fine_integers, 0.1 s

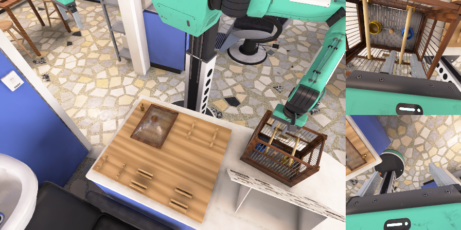R 475 -348 469, 0 0 -100, 0 -100 0, 110. L 221 636 211, -1 1 -100, 10 -99 -1, 34. Base. Camera 840 585 930, -44 -39 -81, -65 76 -2
47486,-34758,46905,31409,-12,-36,11000,22098,63650,21106,-31305,-1574,191,3362,0,0,0

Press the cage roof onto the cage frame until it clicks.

47484,-34770,46834,31417,-11,-30,11000,22882,61927,25330,-31333,-891,201,6167,2,2,4
